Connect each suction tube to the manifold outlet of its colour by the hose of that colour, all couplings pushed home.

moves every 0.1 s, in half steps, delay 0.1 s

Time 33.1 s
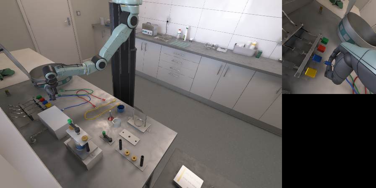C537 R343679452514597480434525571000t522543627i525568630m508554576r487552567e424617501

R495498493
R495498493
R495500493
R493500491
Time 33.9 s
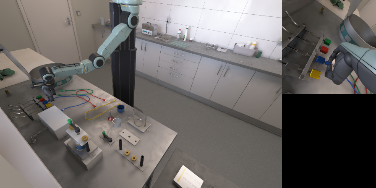C537 R341679450514597480432524569000t521543627i525568630m508554576r487552567e422613499

R492498483498494502500
R491498479
R491498475500494500500t506527482i506473480
R491496473500494500500
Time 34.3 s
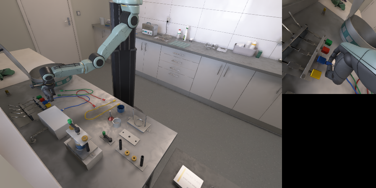C537 R340679449515597480430524567000t520544627i525568630m508554576r487552567e421612498

R493496477498494502500
R493494475498494502500
hold
hold
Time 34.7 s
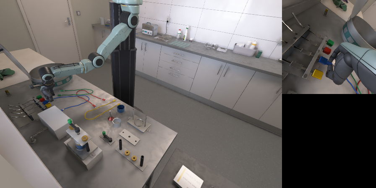C537 R340679448515597480429525566000t518545626i525569630m508554576r487552567e421612498

hold
R498496486500498502500
R501496492500502500500
R504496499502504498500
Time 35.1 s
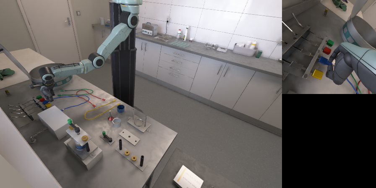C537 R340679448514597479430525567000t519545626i525569630m508554576r487552567e421613498

R505498507502506498500
hold
R505498505
hold
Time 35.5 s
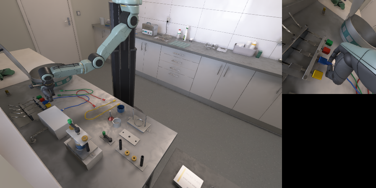C537 R340679448514597479432525569000t520544627i525568630m508554576r487552567e421613498

R506498503502500500500
hold
hold
R502498502
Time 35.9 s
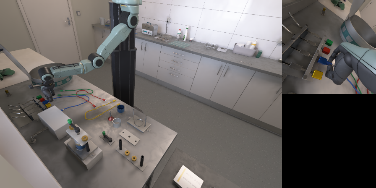C537 R340679448514597480432524570000t520544627i525568630m508554576r487552567e421612498

hold
R502498502
hold
R500498500
hold
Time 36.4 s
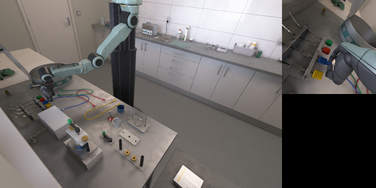C537 R340679448514597480432524570000t519544627i525568630m508554576r487552567e421612498

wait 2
Rt507526484i506474482
R502500502t503513493i502486492
R505500505t501500500i500499500
R505500507t500499500i501500500
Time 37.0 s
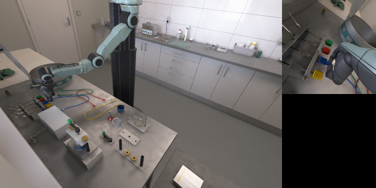C537 R340679448514597480432524570000t519543627i524568630m508554576r487552567e421612498

hold
Rt500501499i500500499
Rt500500499i500501499
Rt500496499i499505499m500500501r500499501
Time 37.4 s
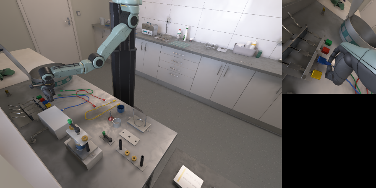C537 R341679449514597480432524570001t520541627i525570630m508554576r487552567e422613498

Rt501491501i498510500m500499507r500498506
Rt502492501i498508500m500498509r500497508
Rt502497502i499504501m500499509r500497508
Ri500500501m500500506r500499506
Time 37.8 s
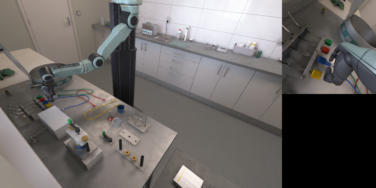C537 R341679449514597480432524570013t521533628i523579630m508552585r487549575e422613498

Rm500501504r500500504
R502500500i500499500
hold
hold
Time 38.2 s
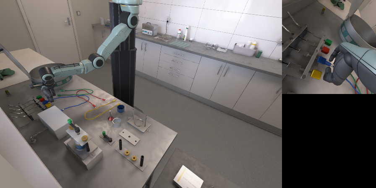C537 R341679449514597480432524570012t522534629i523579631m508553589r487549579e422613499

R502500502m500500501
R501494504
R499488506
R499480506
